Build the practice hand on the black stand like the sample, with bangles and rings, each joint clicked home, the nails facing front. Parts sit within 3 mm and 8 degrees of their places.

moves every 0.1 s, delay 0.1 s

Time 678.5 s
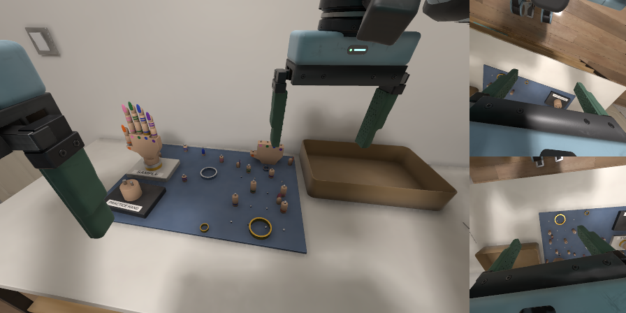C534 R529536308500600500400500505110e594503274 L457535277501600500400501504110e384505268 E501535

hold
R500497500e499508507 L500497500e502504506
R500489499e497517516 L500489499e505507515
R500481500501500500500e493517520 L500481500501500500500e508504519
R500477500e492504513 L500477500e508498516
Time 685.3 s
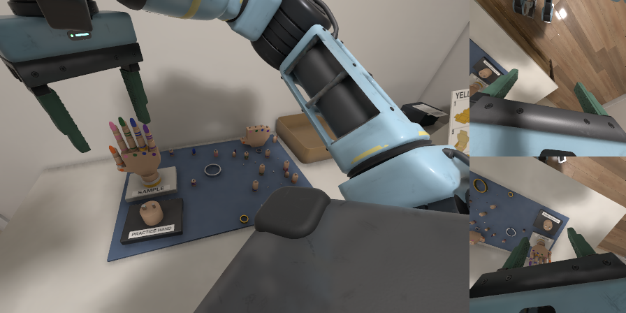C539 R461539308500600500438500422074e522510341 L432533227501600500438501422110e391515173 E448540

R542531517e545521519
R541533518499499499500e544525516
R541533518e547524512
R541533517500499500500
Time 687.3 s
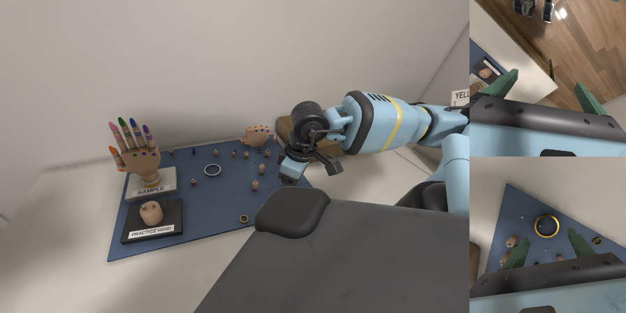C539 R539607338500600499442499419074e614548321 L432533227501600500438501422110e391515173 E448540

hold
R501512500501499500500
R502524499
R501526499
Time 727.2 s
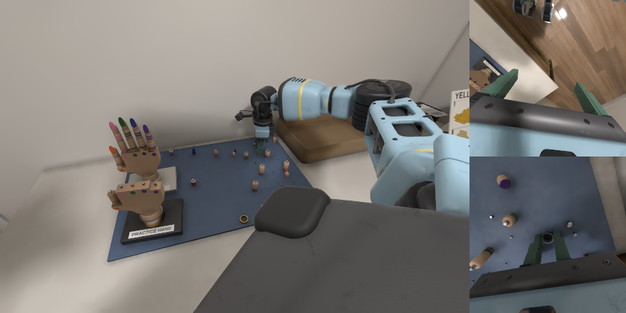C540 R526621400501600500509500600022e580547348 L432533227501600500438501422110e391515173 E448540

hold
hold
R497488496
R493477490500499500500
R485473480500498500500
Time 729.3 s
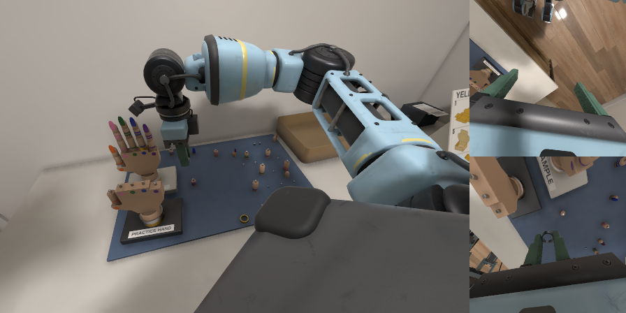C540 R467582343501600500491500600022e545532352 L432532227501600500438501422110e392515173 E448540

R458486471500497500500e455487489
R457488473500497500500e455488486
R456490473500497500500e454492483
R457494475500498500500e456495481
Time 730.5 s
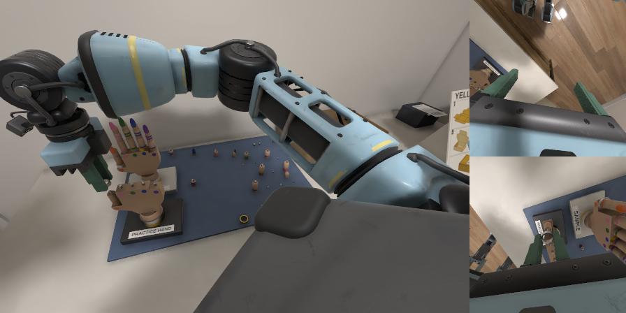C540 R430579322500600500483500599022e505528339 L432533227501600500438501422110e391516173 E448540

R500512501
R501521501
R501519500
R500512500
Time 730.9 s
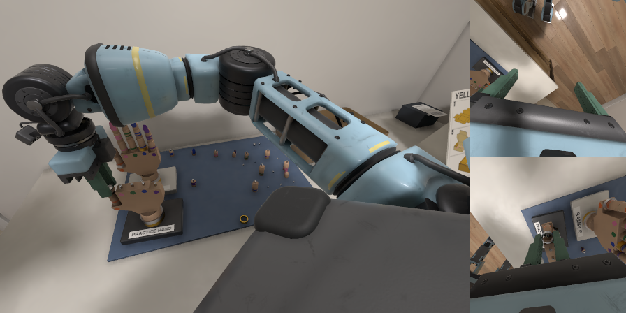C540 R430585322501600500483500599022e505530340 L432533227501600500438501422110e391515173 E448540

R500509500
R500511500
R500513500
R500514500
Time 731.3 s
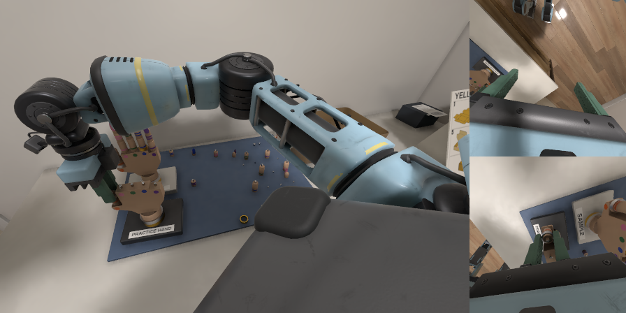C539 R430590322500600500483500599022e505532340 L432533227501600500438501422110e391516173 E448540

R500511500
R500508500
R500505500
R500503500
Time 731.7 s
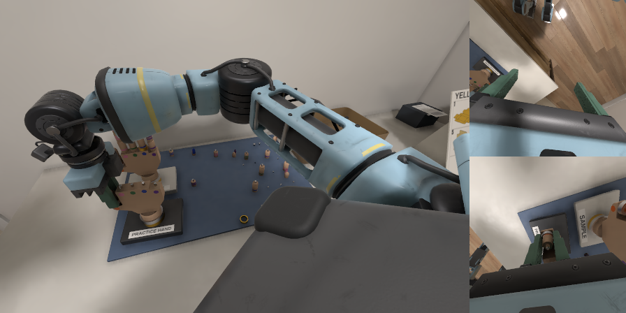C540 R430594322500600500483500599022e505535341 L432533227501600500438501422110e391516173 E448540

hold
hold
hold
R500500500500500499518
hold
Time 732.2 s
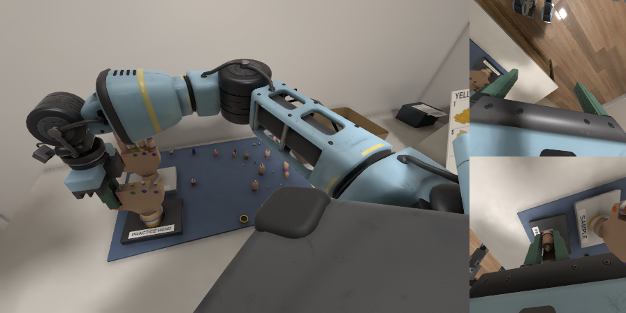C540 R430595322500600500483500599022e505535341 L432533227501600500438501422110e391516173 E448540

R500500500500500500500
hold
R500493500
R500479500
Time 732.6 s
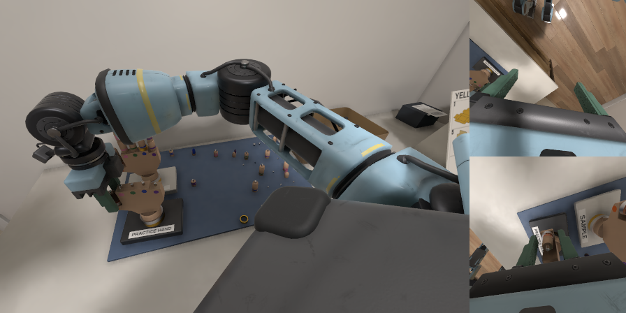C540 R430595322501600500483500599040e505535341 L432533227501600500438501422110e391516173 E448540

R504467502
R513461505e514479504
R526463510e526479510
R537470515
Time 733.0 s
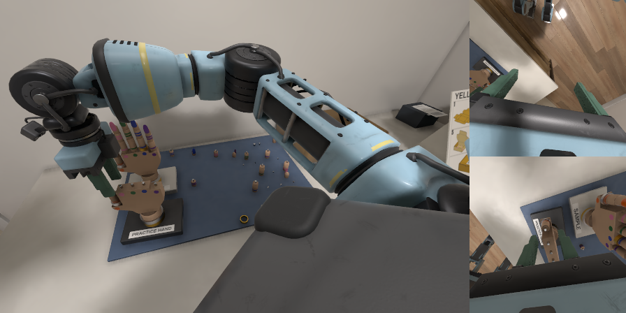C539 R434580323500600500483500599040e507529341 L432533227501600500438501422110e391516173 E448540

R543478519500500500493
R546482522
R547487523
R547490525
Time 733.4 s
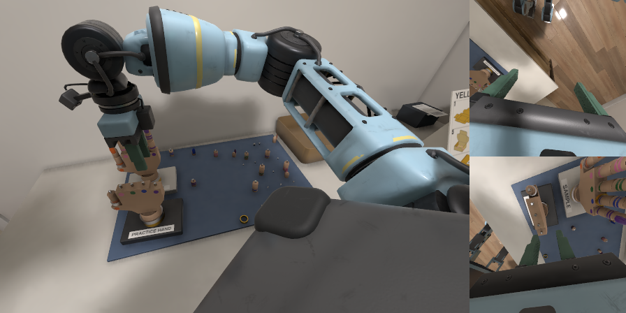C540 R453571331500600500483500599033e525525348 L432533227501600500438501422110e391515173 E448540

R546494527
R546497528e548504506
R546500529
R546503530
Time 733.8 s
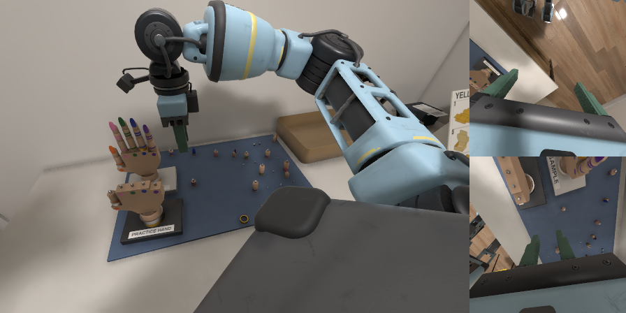C540 R473568343500600500483500599033e546526351 L432533227501600500438501422110e391515173 E448540

R544507530
R543510531
R541512531
R541514532
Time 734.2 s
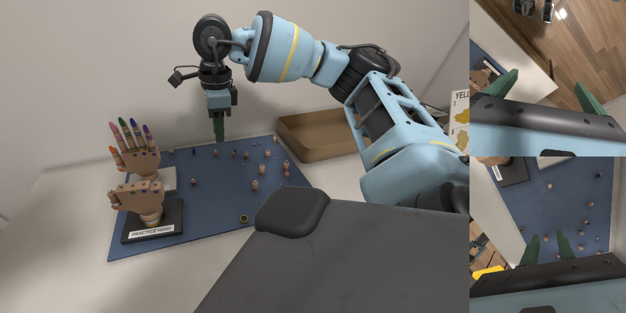C540 R493571356500600500483500599033e566532351 L432533227501600500438501422110e391515173 E448540

R540517533
R539520533
R537523532
R535525532
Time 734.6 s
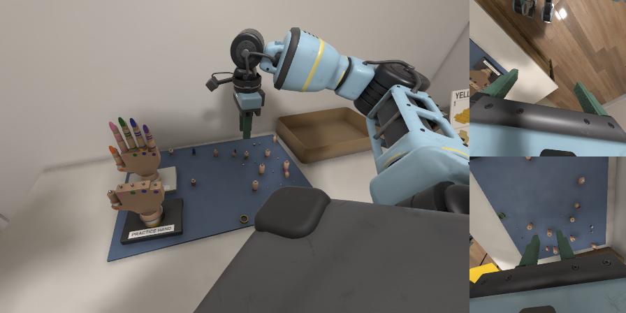C540 R510579369501600500483500599033e581539347 L432533227501600500438501422110e391515173 E448540

R533528532
R531531531
R528533530
R525535528
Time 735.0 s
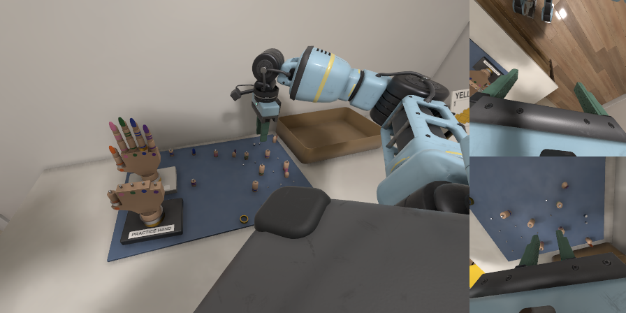C540 R525592383501600500483500599033e589543343 L432533227501600500438501422110e391515173 E448540

R520533522
R513529516
R507521509
R502510503
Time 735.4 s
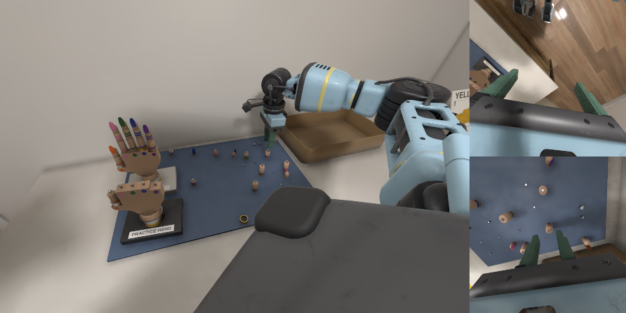C540 R533605391501600500483500599033e591545342 L432533227501600500438501422110e391515173 E448540

hold
hold
hold
hold
R500512500
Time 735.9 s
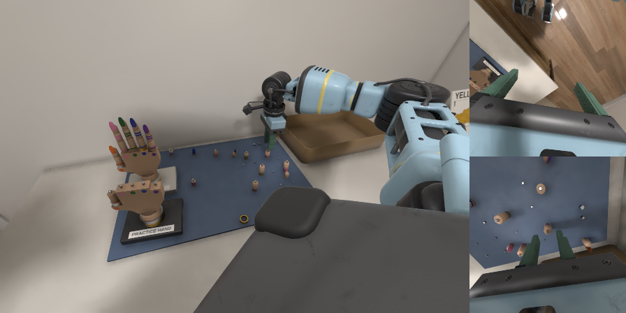C540 R533607391501600500483500599033e591546342 L432533227501600500438501422110e391515173 E448540

R500524500
R500526500
R500520500
R500514500
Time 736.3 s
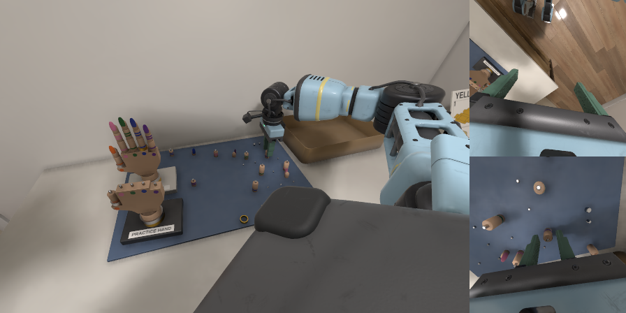C540 R533616391501600500483500599033e591546342 L432533227501600500438501422110e391515173 E448540

R500509500
R500505500
hold
hold
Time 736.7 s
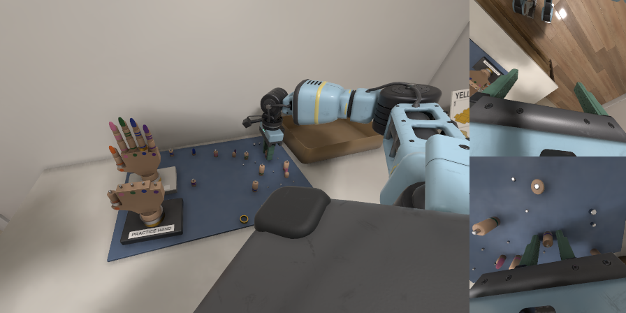C540 R533619391501600500483500599033e590547342 L432533227501600500438501422110e391515173 E448540

R500500500500500500467
hold
hold
hold
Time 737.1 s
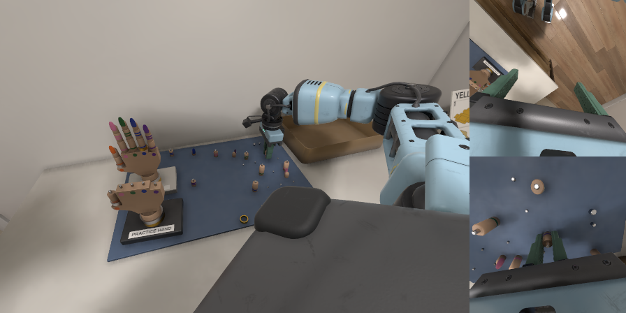C540 R533619391501600500483500599017e590547342 L432533227501600500438501422110e391515173 E448540

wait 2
R496488497
R491476493
R482472484
R473474476
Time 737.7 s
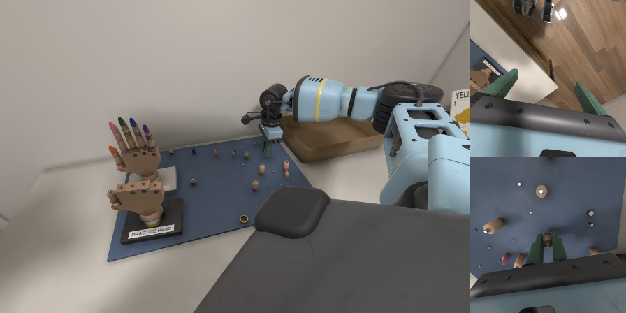C540 R531614390501600500483500599016e590546342 L432533227501600500438501422110e391515173 E448540

R466474471
R465477469
R464478468
R463479468e480493510
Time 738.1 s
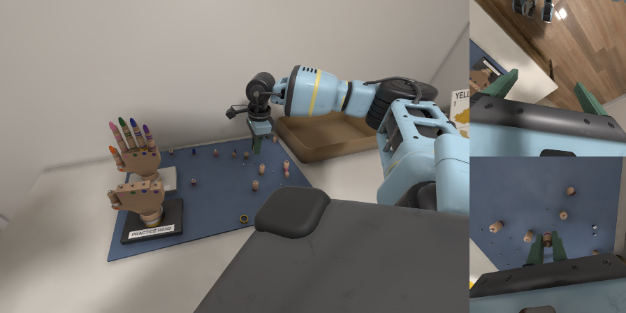C540 R518603379501600501483500599016e587545344 L432533227501600500438501422110e391515173 E448540

R463480468e476491510
R464480469
R463481468
R463481468
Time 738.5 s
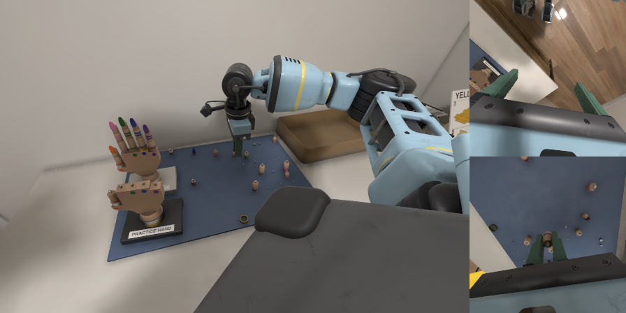C540 R501594365501600500483500599016e576542349 L432533227501600500438501422110e391515173 E448540

R463481468
R463482468
R462482467e460488504
R462483467e458486502
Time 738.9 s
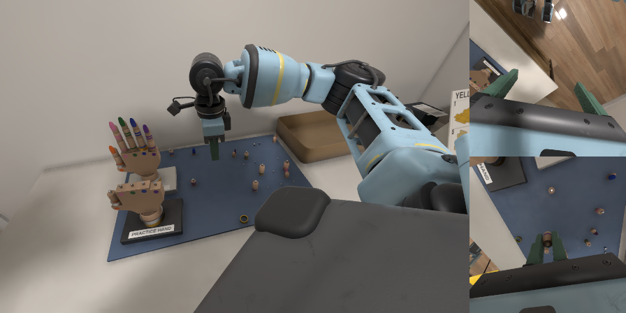C540 R485586351501600500483500599016e561539352 L432533227501600500438501422110e391515173 E448540

R462483467e458486499 Le501499499
R463485467
R464485468
R465486470
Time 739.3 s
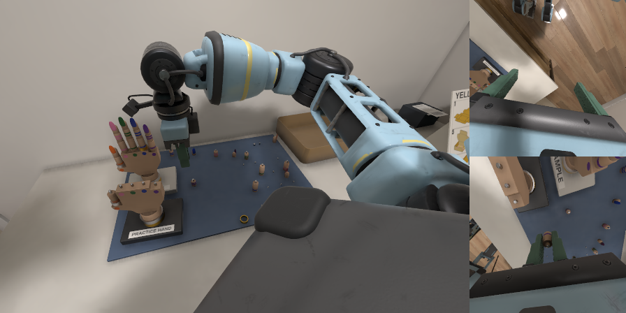C540 R468579337501600500483500599016e543533353 L432533227501600500438501422110e392515173 E448540

R471493475
R478499481
R488501490
hold
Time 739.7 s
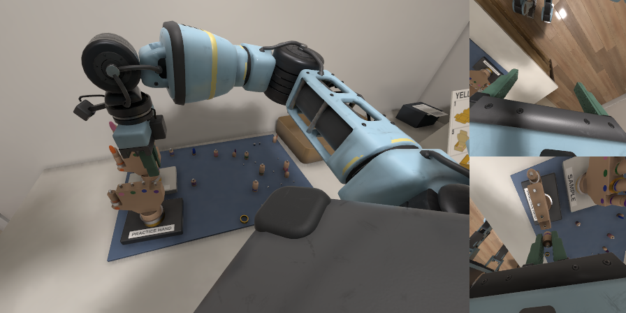C539 R455575327501600500483500599016e528530350 L432533227501600500438501422110e392515173 E448540

hold
hold
hold
hold
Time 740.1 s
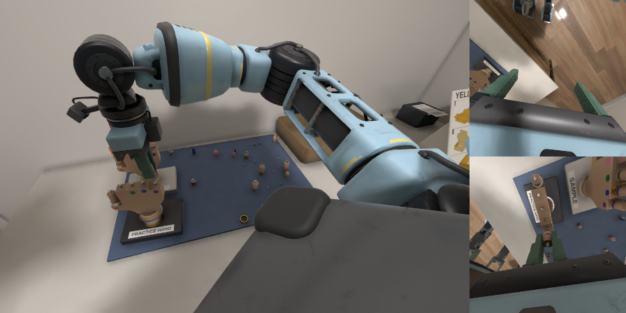C540 R454575326500600500483500599016e527530349 L432533227501600500438501422110e392515173 E448540

R500509500500500499500
R500517500
R500517500
R500512500e503503501
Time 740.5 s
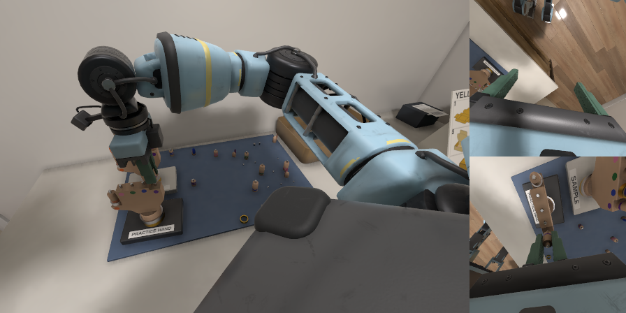C540 R454580326502600500483500599016e526532350 L432533227501600500438501422110e392515173 E448540

R501507500e501499500
hold
R501502501
R500502502
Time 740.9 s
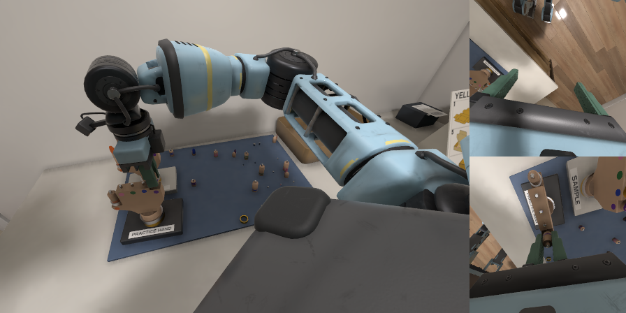C539 R454582326501600500483500599016e527533350 L432533227501600500438501422110e391515173 E448540

R499502501
R498502499
R499503499
R501504498
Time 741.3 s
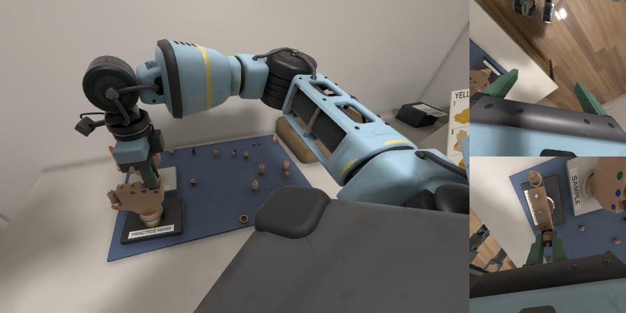C540 R454582326502600500483500599016e526533350 L432533227501600500438501422110e391515173 E448540

R501507499
R500510500
R500510500
R500509500
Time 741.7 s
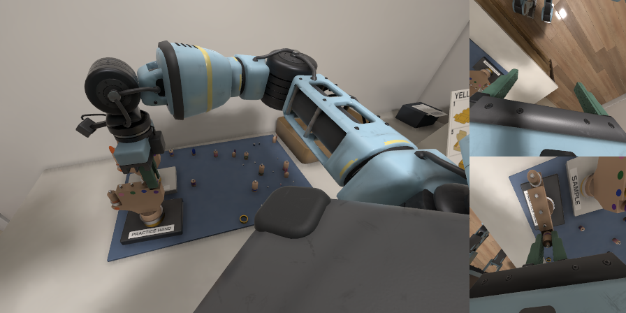C539 R454583326501600500483500599016e526533350 L432533227501600500438501422110e391515173 E448540

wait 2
R500514500
R500518500
R500517500
R500513500
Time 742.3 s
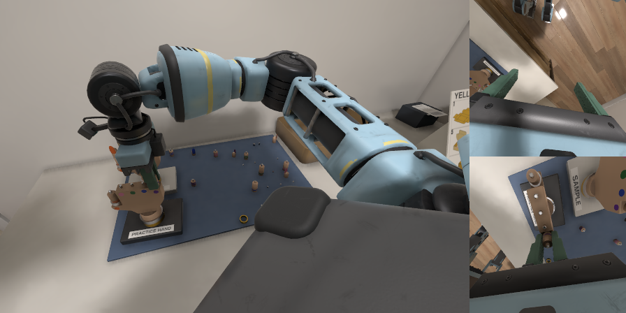C539 R454584326500600500483500599017e526534350 L432533227501600500438501422110e391515173 E448540

R500507500
R500500500
R500499500
R500498500
hold
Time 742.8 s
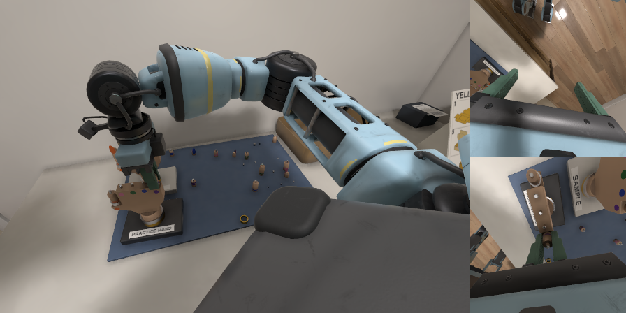C540 R454584326501600500483500599016e527534350 L432533227501600500438501422110e392515173 E448540

hold
R500498500500500500518
hold
hold
hold
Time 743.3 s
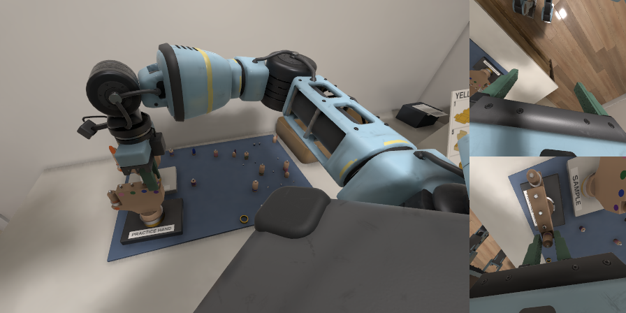C540 R454583326501600500483500599032e527534350 L432533227501600500438501422110e392515173 E448540

R500499500
R500486500
R503474501
R517477507
